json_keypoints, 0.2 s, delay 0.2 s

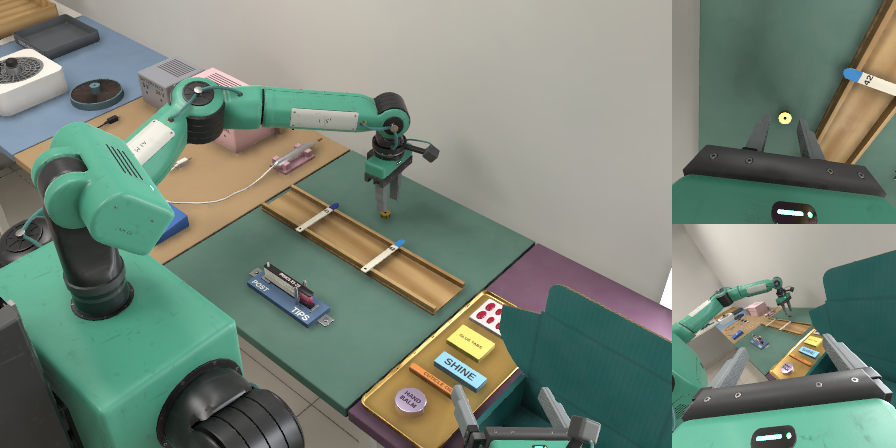R 342 -440 241, 60 79 -14, 76 -61 -22, 110. L 753 107 47, 0 0 -100, -99 -13 0, 40. Base. Camera -228 -728 1030, 54 55 -63, 70 -72 -3
{"right": {"points": [270.5, -534.7, 257.9, 292.9, -400.1, 255.1, 391.6, -479.9, 227.0]}, "left": {"points": [753.2, 107.0, 167.0, 722.9, 103.3, 47.1, 782.5, 111.2, 46.9]}, "base": [0.0, 0.0, 0.000]}

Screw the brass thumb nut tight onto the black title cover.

{"right": {"points": [270.7, -534.9, 257.8, 293.1, -400.3, 254.9, 391.9, -480.1, 226.9]}, "left": {"points": [749.7, 109.0, 160.3, 726.9, 90.4, 40.1, 774.1, 127.7, 40.4]}, "base": [0.0, 0.1, 0.000]}
